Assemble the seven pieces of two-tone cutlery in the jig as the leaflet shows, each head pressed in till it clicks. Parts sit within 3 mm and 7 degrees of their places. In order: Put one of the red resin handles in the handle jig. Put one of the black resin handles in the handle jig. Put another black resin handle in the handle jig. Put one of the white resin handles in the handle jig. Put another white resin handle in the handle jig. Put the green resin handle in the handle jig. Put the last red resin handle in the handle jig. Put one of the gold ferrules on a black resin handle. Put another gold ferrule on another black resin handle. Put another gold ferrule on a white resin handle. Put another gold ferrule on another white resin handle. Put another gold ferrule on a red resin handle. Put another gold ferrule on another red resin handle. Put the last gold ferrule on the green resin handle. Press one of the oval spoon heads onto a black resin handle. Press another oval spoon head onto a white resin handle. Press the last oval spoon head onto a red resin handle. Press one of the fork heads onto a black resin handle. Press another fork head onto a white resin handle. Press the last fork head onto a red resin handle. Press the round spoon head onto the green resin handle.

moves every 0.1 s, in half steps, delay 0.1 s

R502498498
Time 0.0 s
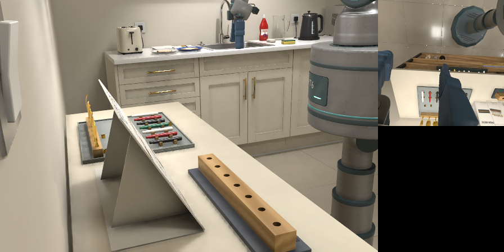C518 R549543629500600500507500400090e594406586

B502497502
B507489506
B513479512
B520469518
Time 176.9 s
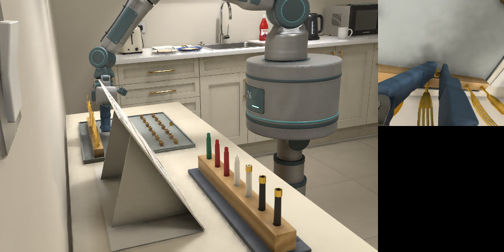C518 R421605569498597477529478407012e492476589

R521474477
R536458460501500498500
R546444447499500498500
R552436440499500498500
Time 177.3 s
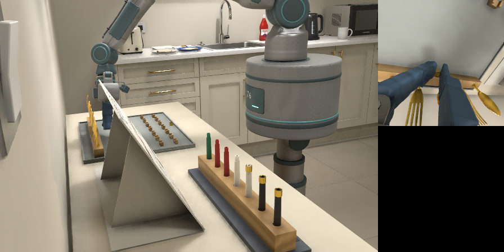C518 R425600565498597477529478407012e494470587

R555434437
R556434435499502498500
R556436435
R558444433498502499500
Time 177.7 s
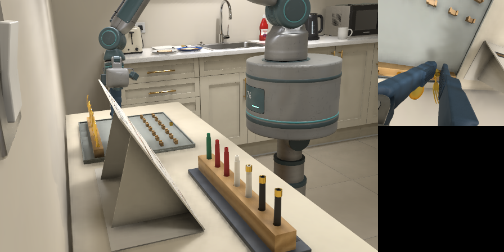C518 R437586551499597476528477407012e503455579

R561454429499504498500
R563466426
R567476422499502498500
R569484420499502498500
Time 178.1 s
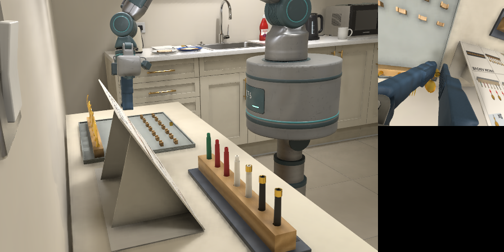C518 R450576536499597476525477406012e513444572

R569488420499502498500
R570492420497502495500
R570496420
R570498419498502498500
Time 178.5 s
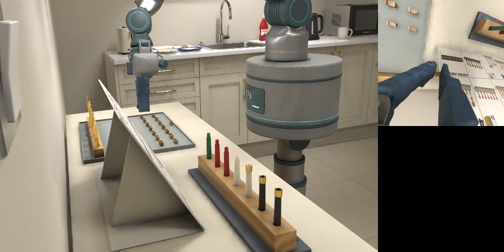C518 R465574518500597475523475406012e521440562

R570498419
R569496419496500499500
R570496421
R568496421496500499500
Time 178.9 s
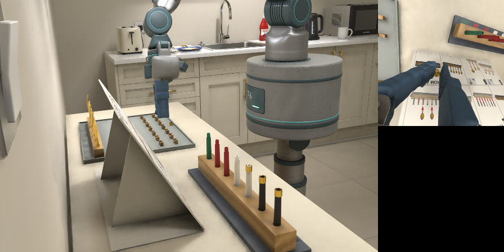C518 R480574499501597474522475406012e528438552

R568496421496500499500
R568496421494498501500
R568496421494496501500
R569496421494496501500
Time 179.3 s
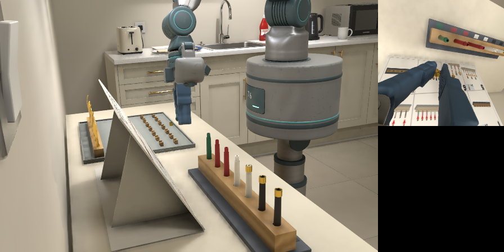C518 R495574481501596472522472407012e536438543

R568496419494496501500
R568498419494494501500
R566498423494494501500
R559498432494494500500
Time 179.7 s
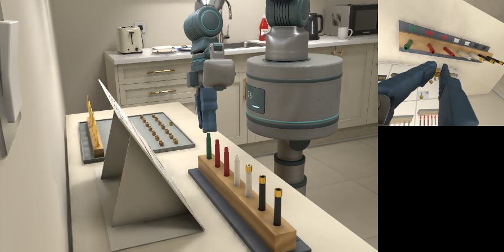C518 R510574463501595469526469408012e544440534

R550498443494494500500
R539498455
R530500467
R521502479
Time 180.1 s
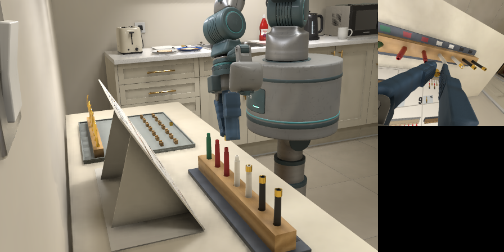C518 R521575449502594466529467410012e550443527

R514502487
R508500494
hold
hold
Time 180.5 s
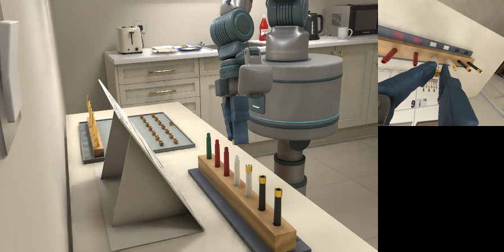C518 R524576446502594465529466410012e552444525

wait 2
R501496504
R500496506
R498496506
hold
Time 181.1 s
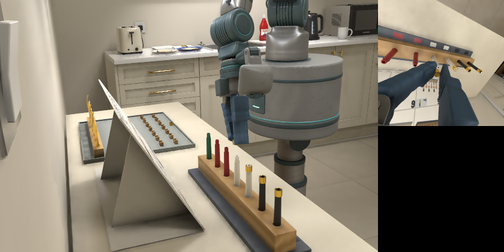C518 R524576446502594465529466410012e552444525

hold
hold
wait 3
R504504493
R506512485498500501500
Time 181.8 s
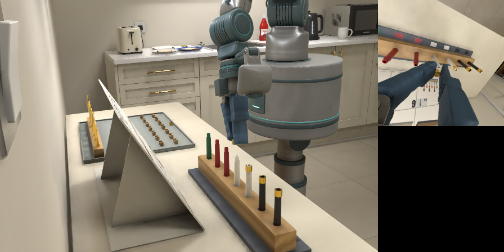C518 R524576446502594465529466410012e552444525

R504520485
R503520490
R503518497
R502516501
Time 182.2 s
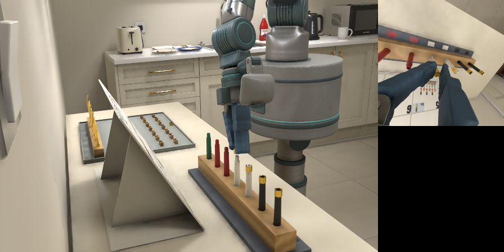C518 R524581443502594465529466411012e551448522

R501514502
R501514502
hold
hold
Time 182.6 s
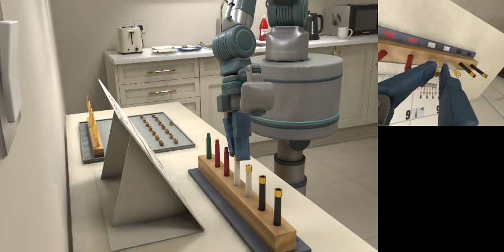C518 R524584442502593465529466411012e551451520

hold
hold
R501498502498500499514
R501498502498500499507
hold
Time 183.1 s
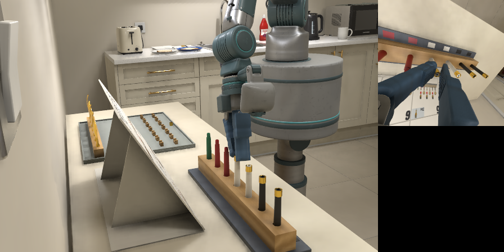C518 R524584442502593464529465411013e551451521

hold
hold
hold
R502490501
R502478501
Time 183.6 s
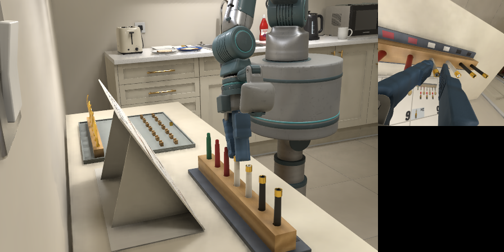C518 R524584442502593464529465411019e551451521

R500470506
R496472520
R485478544502500501500
R476484570504502499500
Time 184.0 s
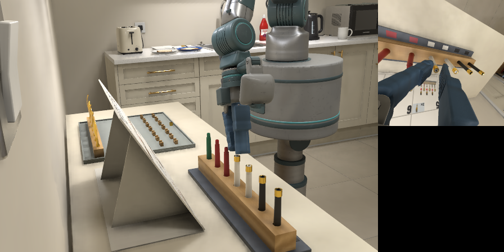C518 R524580444502593464529465411019e551447523

R469490591506502500500
R467496601508500500500
R467498603511498499500
R466498605511496499500
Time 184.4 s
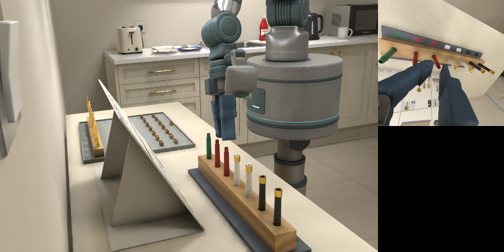C518 R518578462502595467529468410019e547441531

R465498604508496500500
R466498605508496500500
R465500604508496500500
R464498604508494501500
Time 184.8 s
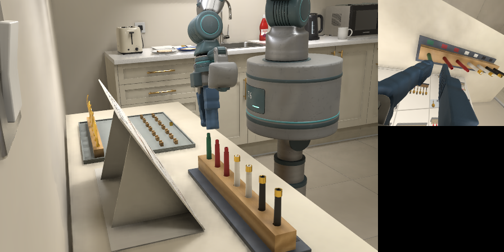C518 R510578484503596473531474409019e542436541

R465500604506494500500
R466500605506494500500
R467502605504494499500
R467504605504496500500
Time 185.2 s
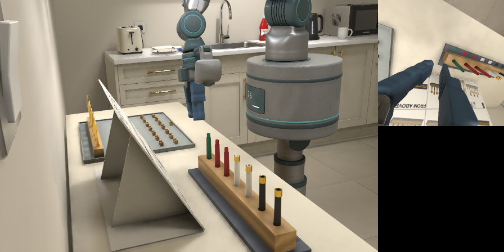C518 R502578506504597477535477409019e536433552

R468506606504496500500
R468508604504496500500
R469510604503498497500
R473514603
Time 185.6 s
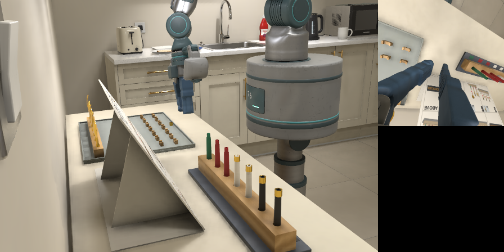C518 R494579528505598479538479410019e529432563

R473518603503500499500
R473520603503500499500
R475522602
R476524600501502498500
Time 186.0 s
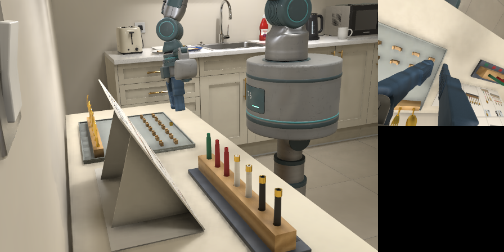C518 R488583551507598480538479410019e521434576

R476526600501506498500
R476528601500508500500
R479530599500508500500
R478532599502508501500
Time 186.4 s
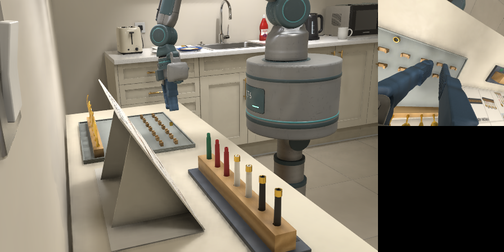C518 R482589573508597479534477409019e514438590

R479530590502508501500
R484528577502506501500
R486524563502504501500
R490522547
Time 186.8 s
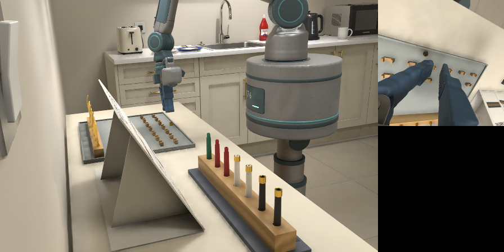C518 R477596593507597478529477407019e509445604

R495518532
R499514518
R500508508
R501502502
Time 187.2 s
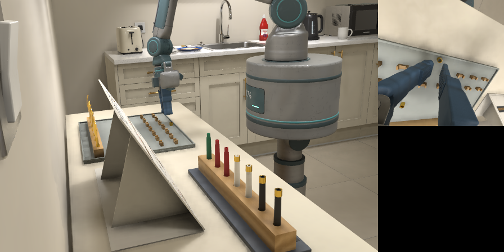C518 R476600601507597478528477407019e506449609

hold
hold
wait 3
R503498497
R504498495
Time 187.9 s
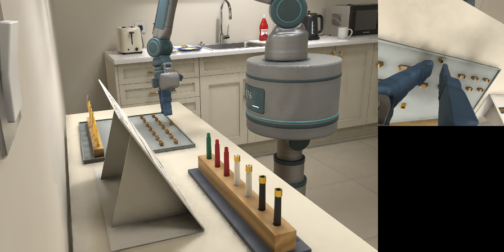C518 R475601601507597478528477407019e506449609

hold
hold
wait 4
R504510493
R505524485
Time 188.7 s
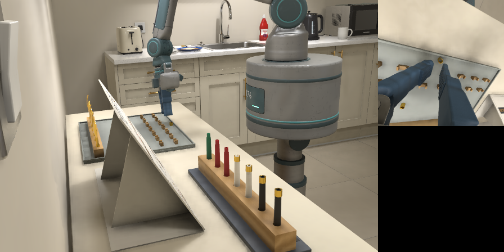C518 R476601601507597478528477407019e506449609

R505534483
R505536485
R505530491
R503520497
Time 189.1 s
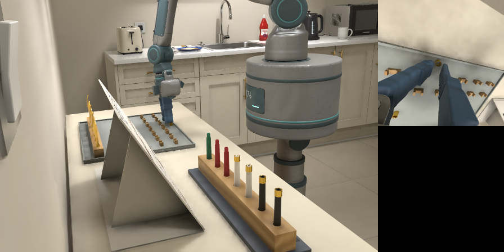C518 R476608598507597479528477407019e502455607

hold
hold
hold
R502500499500500500481
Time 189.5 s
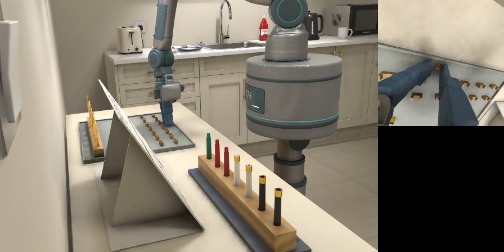C518 R476611597507597478528477407019e501457608

hold
hold
hold
hold
hold
